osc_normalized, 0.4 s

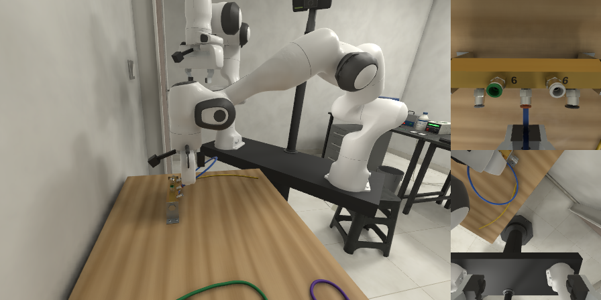R 512 -130 372, 0 0 -100, 0 -100 0, 80. L 696 10 84, 0 0 -100, -61 -79 0, 5. Camera 1062 452 393, -73 -59 -35, -64 77 4

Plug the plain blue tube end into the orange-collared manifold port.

[0.000, 0.000, 0.000, 0.000, 0.000, 0.000, -1.00, 0.051, -0.037, -0.038, 0.000, 0.000, 0.000, 0.99]
